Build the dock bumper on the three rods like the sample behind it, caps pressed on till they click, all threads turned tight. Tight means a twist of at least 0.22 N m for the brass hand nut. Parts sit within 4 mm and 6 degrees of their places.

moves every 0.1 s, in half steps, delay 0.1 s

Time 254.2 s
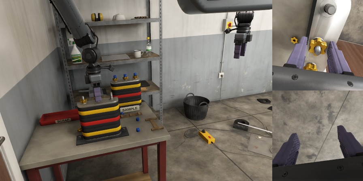C521 R648559523500600500570500571076e708456495 L451590466500600500532500405042e434459427

L500502500500402500500
L500500500500388500500
L500500500500386500500
L500500500500386500500
L500500500500386500500
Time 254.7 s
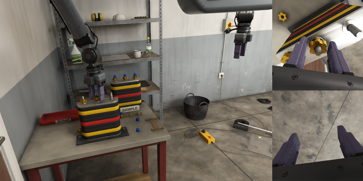C521 R648559523500600500570500571076e708456495 L451590466500600500597500477042e434459427

L500500500500386500500
L500500500500386500500
L500500500500386500500
L501500498499386502500
L501500498499388502500
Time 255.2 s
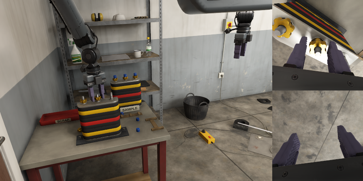C521 R648559523500600500570500571076e708456495 L451590466500600500565500576042e434459427

L502500501500388500500
L499500502500386500500
L497500500500386500500
L500500500500386500500
L501500498500386500500
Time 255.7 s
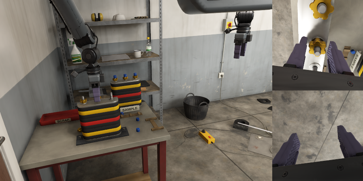C521 R648559523500600500570500571076e708456495 L451590466500600500463500593042e434459427

L500500500500386500500
L500500500500386500500
L500500500500386500500
L500500500500386500500
L500500500500386500500
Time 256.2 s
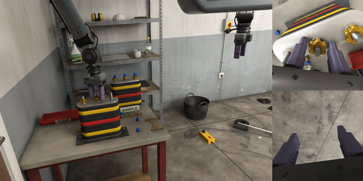C521 R648559523500600500570500571076e708456495 L451590466500600500400500509042e434459427

L500500500500388500460
Re502500501 L500500500500386500460e501506493
L500500500500396500460
L500500503500442500500
L500500500500498500490
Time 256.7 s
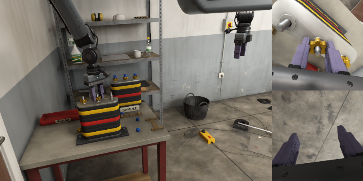C521 R648559523500600500570500571076e708456495 L451590466500600500431500428032e434459426

L500500500500548500490
L500500500500582500490
L500500500500600500500
L500500500500610500500
L500500500500614500500
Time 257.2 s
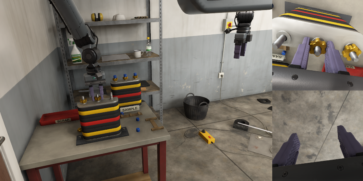C521 R648559523500600500570500571076e708456495 L451590466500600500400500495032e434459426

L500500500500614500500
L500500500500614500500
L500500500500614500500
L500500500500614500500
L500500500500614500500
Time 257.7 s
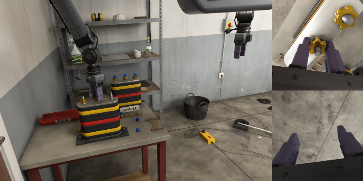C521 R648559523500600500570500571076e708456495 L451590466500600500449500586032e434459427

L500500500500614500500
L500500500500614500500
L500500500500614500500
L500500500500614500500
L500500500500614500500
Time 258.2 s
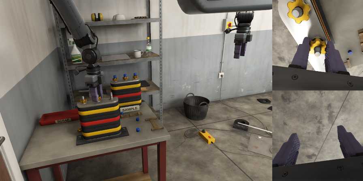C521 R648559523500600500570500571076e708456495 L451590466500600500553500585032e434459427

L500500500500614500500
L500500500500614500500
L500500500500614500500
L500500500500614500500
L500500500500614500500
